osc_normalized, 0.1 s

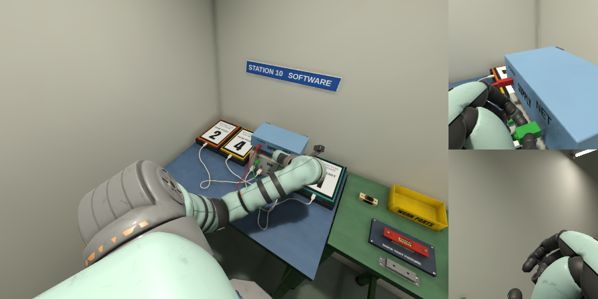R 473 -218 258, 77 34 -53, 61 -63 48, 14, tips 14 21 91, 14 58 91, 5 36 63. L 504 347 168, 62 23 -75, 31 -95 -3, 3, tips 15 -27 91, 15 -49 92, 6 -37 52. Base. Head 55 42. Camera 60 68 672, 40 62 -68, 82 -57 -4

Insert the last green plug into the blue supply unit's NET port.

[-0.003, -0.001, 0.001, 0.000, 0.000, 0.000, 0.66, 0.000, 0.000, 0.000, 0.000, 0.000, 0.000, 0.000, 0.000, 0.000, 0.009, 0.004, 0.001, 0.000, 0.000, 0.000, 1.00, 0.000, 0.000, 0.000, 0.000, 0.000, 0.000, 0.000, 0.000, 0.000, 0.000, 0.000, 0.000, 0.000, 0.000]
